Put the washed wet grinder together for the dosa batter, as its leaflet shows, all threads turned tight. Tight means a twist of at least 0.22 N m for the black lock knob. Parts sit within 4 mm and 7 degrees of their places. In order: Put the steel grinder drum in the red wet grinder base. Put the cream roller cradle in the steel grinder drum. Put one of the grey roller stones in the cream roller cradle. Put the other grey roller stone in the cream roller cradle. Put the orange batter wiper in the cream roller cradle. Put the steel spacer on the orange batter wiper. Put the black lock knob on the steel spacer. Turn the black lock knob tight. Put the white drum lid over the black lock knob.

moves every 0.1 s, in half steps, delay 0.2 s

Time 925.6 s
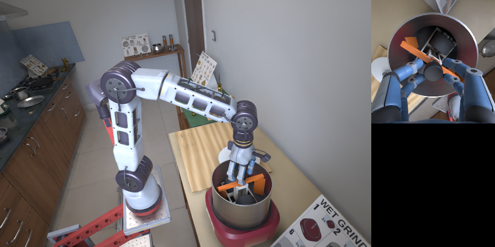C534 R534654379500600500439500421039t518473646i518527647m482529646r482472647e446561398

R500500500500392500500
R500500500499392502500
R500500500499392502500
R500500500500392500500
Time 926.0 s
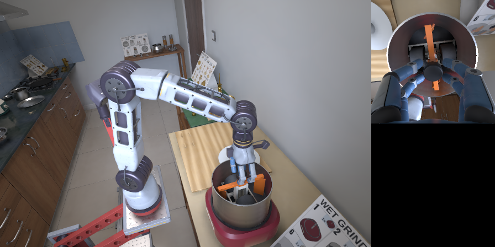C534 R534654379500600500526500403038t518473646i518527647m482527646r482473647e446561398

R500500500500390500500
R500500500501390502500
R500500500501392502500
R500500500500392500500
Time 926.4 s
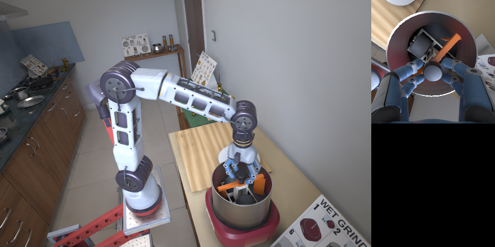C534 R534654379500600499588500453038t518473646i518527647m482527646r482473647e446561398

R500500500500392500500
R500500500498392501500
R500500500498390501500
R500500500501390502500
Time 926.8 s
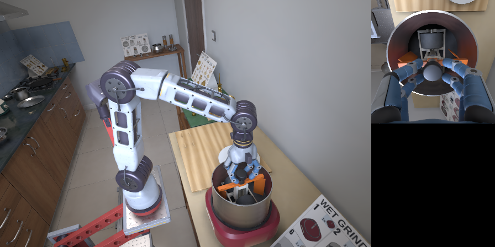C534 R534654379500600500597500523038t518473646i518527647m482527646r482473647e446561398

R500500500501392502500
R500500500500392500500
R500500500498392501500
R500500500498392501500
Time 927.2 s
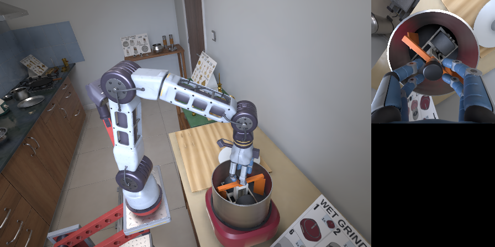C534 R534654379500600500541500591038t518473646i518527647m482527646r482473647e446561398

R500500500501394502500
R500500500501414502500
R500500500500438500500
R500500500500466500500
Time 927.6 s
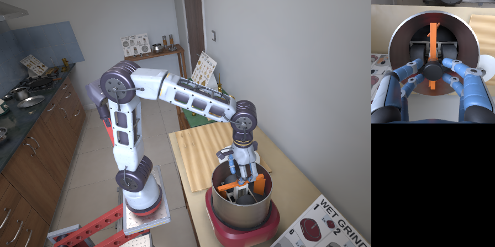C534 R534654379500600500462500592038t518473646i518527647m482527646r482473647e446561398

R500500500
hold
hold
Rt500503500i500497500m500497500r500504500
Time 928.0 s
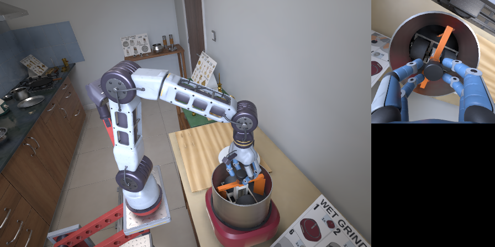C534 R534654379500600500437500577038t518473646i518527647m482527646r482473647e446561398

Rt500507500i500493500m500493500r500508500
R500500500500502500500t500510500i500490500m500490500r500511500
Rt500510500i500490500m500489500r500506500
R500500500500502500500t500505500i500495500m500495500r500506500
R500500500500506500500t500505498i500491497m500492497r500510497
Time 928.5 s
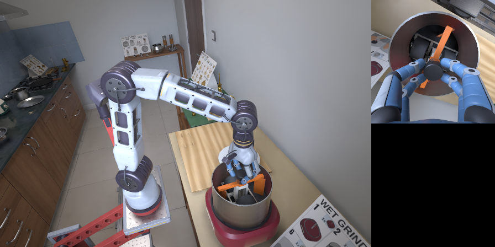C534 R534654379500600500437500578030t518477646i518523647m482523646r482477647e446561398

R500500500499524498500t500518492i500473487m500475488r500528487
R500500500499548498500t500528485i500460476m500461477r500540476
R500500500500576500500t500522489i500468483m500469484r500532482
R500498500500598500500t499517492i500472487m500475488r500527486
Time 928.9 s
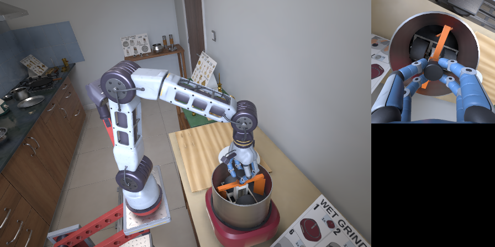C534 R534654379500600500444500583018t519483646i518518646m482517646r482484647e446561398

R500498500500608500500t499517492i500471486m500474487r500529485
R500498500499610498500t499520490i500468483m500471484r500532482
R500498500499610498500t499523488i500464479m500467481r500536478
R500498500502610499500t499524487i500463478m500466480r500537477
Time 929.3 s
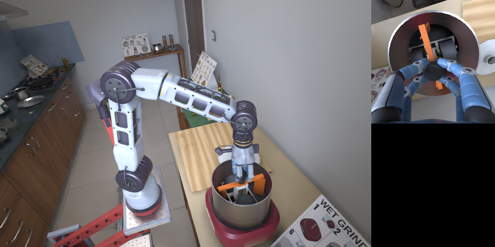C534 R534654379500600499508501600016t519485645i518517646m482515645r482485646e446561398

R500498500502610499500
R500498500499610498500
R501496502499610498500
R502496501500610500500m500465479
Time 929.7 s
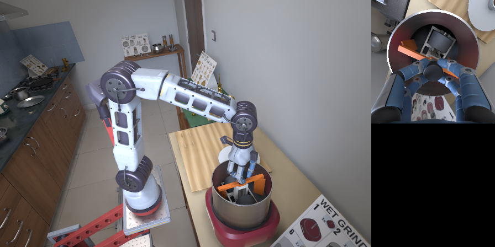C534 R534654379500600500579500561015t520486645i518516646m482515645r482485646e446561398

R502496499502610499500
R502496499501610498500
R502496499499610498500
R502496501499610498500
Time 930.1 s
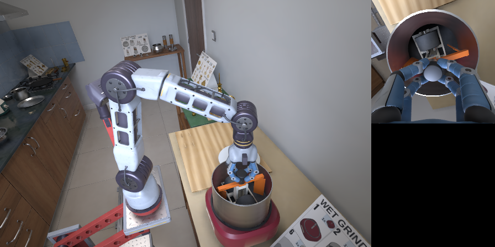C534 R534654379499600500599500484014t520486645i518516646m482515645r482485646e446561398

R502496501499610498500
R502496499499610498500
R502496499501610498500
R502496499501610498500
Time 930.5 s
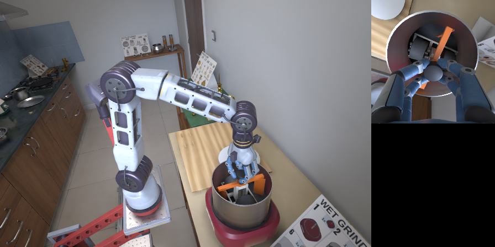C534 R533654379500600499563500422014t520486645i518516646m482515645r482485646e446561398

R502496499499610498500
R502496499499610498500t498523488i501464479m501466480r501537477
R502496499499610498500i501464479m501466480r501537477
R502496499499610498500i501463479m501466480r501537477
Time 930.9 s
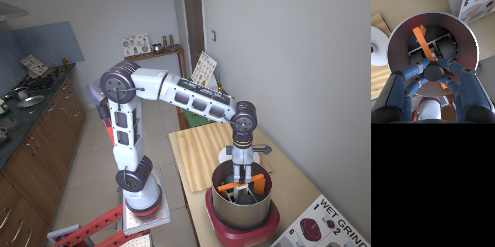C534 R533654379500600500486500401014t520486645i518516646m482515645r482485646e446561398

R502496499499610498500i501463478m501466479r501537477
R502496499499606498500i501463478m501466479r501537477
R502496499499586498500i501463478m501466479r501537477
R502496499500562500500i501463478m501466479r501537477
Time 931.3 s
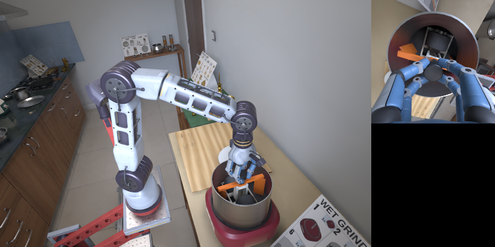C534 R534654379500600500417500444015t520486645i518516646m482515645r482485646e446561398

R502496499500534500500i502463478m502465479r501537477
Ri502463478m502465479r502537477
Ri502463478m502465479r502537477
Ri502463478m502465479r502537477
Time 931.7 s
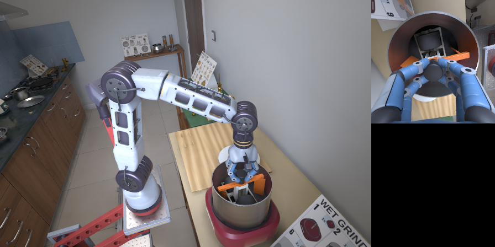C534 R534654379499600500400499499015t520486645i518516646m482515645r482485646e446561398

Rt499518491i501471485m501473486r501529484
Rt499506497i501489496m501490496r501511496
Rt500499500i500500501m500500501r500500501
Ri500501500m500500499r500499500
R499496498499498498500m500500499
R499498498500496500500t500500499m500499499r500500499
R500498500500494500500t500498499i500501499m500501499r500498499
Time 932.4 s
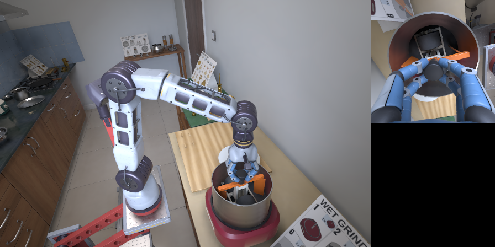C534 R534654379500600500400500499019t520484645i518518647m482517646r482484647e446561398

R500498500500476500500t499492500i500506499m500506500r500492499
R500498500500452500500t499488501i500509499m500509500r500489499
R500500500498426501500i500508500m500510500r500491500
R500502500498404501500t499496501i500504501m500506501r500496501
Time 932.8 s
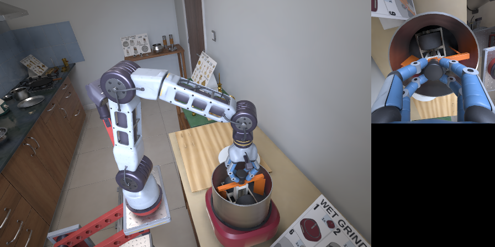C534 R534654379500600500400500495022t520482645i518520646m482519646r482481646e446561398

R500502500501394502500i500500501m500501501
R500500500501392502500
R500500500500392500500r500501500
R500500500500392500500
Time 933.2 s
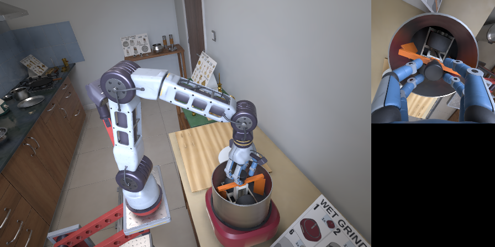C534 R534654379500600499421500439041t519472646i518528646m482529646r482472646e446561398

R500500500500392500500
R500500500500392500500
R500500500499392502500
R500500500499392502500
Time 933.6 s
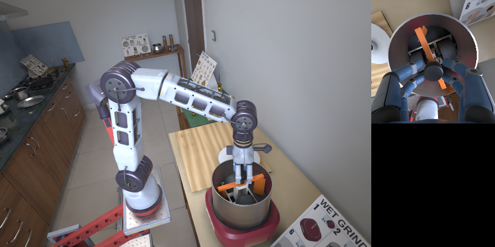C534 R534654379500600500500500400039t518472646i518527647m482527647r482473647e446561398

R500500500500392500500
R499500498500394500500
R500500500501394502500
R500500500501392502500
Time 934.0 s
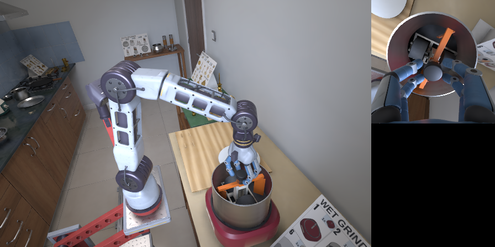C534 R534654379500600500573500432039t518472646i518527647m482527647r482473646e446561398

R500500500500392500500
R500500500500392500500
R500500500498392501500
R500500500498392501500
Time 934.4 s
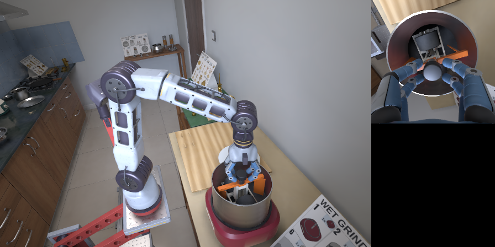C534 R534654379500600500600500495039t518472646i518527647m482527647r482473646e446561398

R500500500501392502500
R500500500501392502500
R500500500500392500500
R500500500498392501500
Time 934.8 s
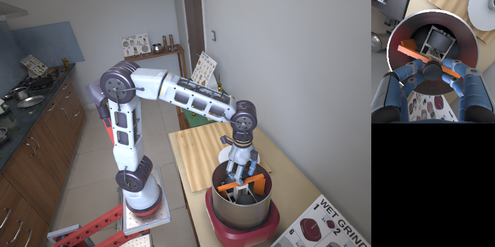C534 R534654379500600499572500569039t518472646i518527647m482527647r482473646e446561398

R500500500498392501500
R500500500501396502500
R500500500501416502500
R500500500500440500500
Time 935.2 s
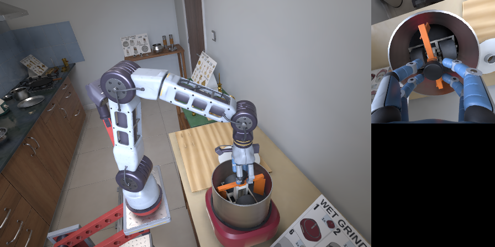C534 R534654379500600499489501599039t518472646i518527647m482527647r482473646e446561398

R498500501500466500500
R500500500
hold
hold
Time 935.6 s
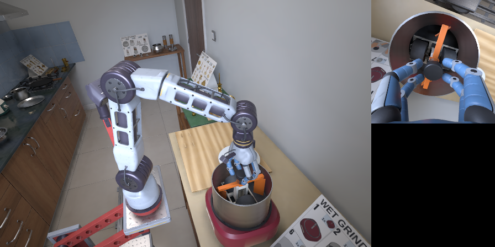C534 R534654379500600500446500584039t518472646i518527647m482527647r482473646e446561398

Rt500501500i500498500m500498500r500502500
R500500500500502500500t500504500i500495500m500495500r500505500
Rt500504500m500495500
Rt500504500i500495500m500495500r500505500
R500500500500502500500t500504500i500495500m500495500r500505500
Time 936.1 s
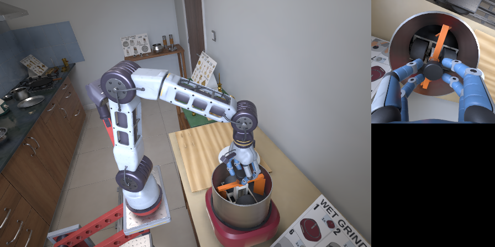C534 R534654379500600500444500583036t518474646i518525647m482526647r482474646e446561398

R500500500500506500500t500504500i500495500m500495500r500505500
R500500500500522500500t500504500i500495500m500495500r500505500
R500500500499544498500t500504500i500500499m500494500r500505500
R500500500499572498500t500504500i500501500m500499500r500500501
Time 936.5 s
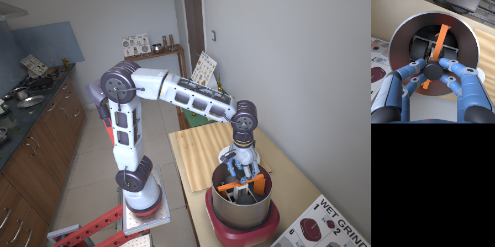C534 R534654379500600500446500584025t518479646i518520647m482520647r482480646e446561398

R500500500500592500500t500506498i500489496m500489496r500509496
R500500500500602500500t500518491i500470486m500471485r500528486
R500500500500604500500t500529484i500456473m500457472r500542473
R500498500499604498500t500531481i500456470m500456469r500543470
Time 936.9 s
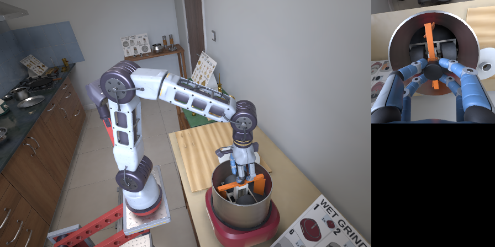C534 R534654379500600500493500600022t518482647i518519646m482518647r482483647e446561398

R500498500501604498500t499530483i500457471m500458471
R500496500501604498500m500459472
R500496500500602500500t499528484i500458472
R500496500500602500500r500542471
